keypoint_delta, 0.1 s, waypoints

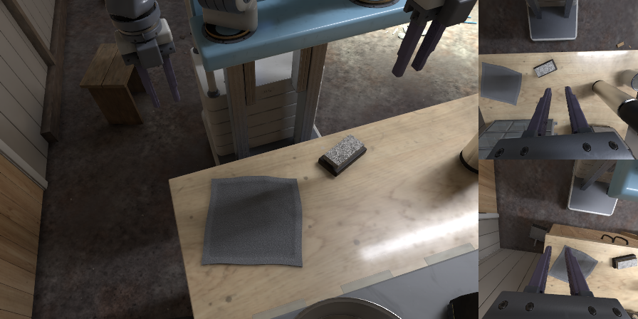R -167 403 432, 0 100 0, 94 0 34, 27. L 261 363 435, -1 100 2, 94 0 34, 27. Camera 622, -6 82 58, 100 7 0

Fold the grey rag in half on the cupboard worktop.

R509512494501499496497499505 L483513490495500513499500504
